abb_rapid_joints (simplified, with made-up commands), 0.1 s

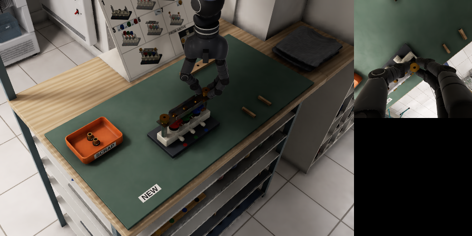R joints 122 24 -122 107 -67 26 -48, 720 -94 127, -6 -3 -100, -80 -60 7, 11, tips 0 -17 176, 15 15 178, -15 17 178. Torso joints 606. Base. Camera 298 534 785, 44 -54 -72, -75 -66 4
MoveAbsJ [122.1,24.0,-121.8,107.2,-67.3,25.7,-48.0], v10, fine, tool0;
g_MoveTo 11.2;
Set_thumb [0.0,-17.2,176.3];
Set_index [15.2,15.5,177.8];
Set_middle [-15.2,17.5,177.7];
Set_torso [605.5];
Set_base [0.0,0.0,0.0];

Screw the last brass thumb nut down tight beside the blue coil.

MoveAbsJ [121.2,25.3,-120.3,106.8,-68.4,25.9,-26.1], v60, fine, tool0;
g_MoveTo 0.2;
Set_thumb [0.0,0.3,168.8];
Set_index [15.2,2.2,171.9];
Set_middle [-15.2,2.0,171.6];
Set_torso [603.7];
Set_base [0.0,-0.1,0.0];
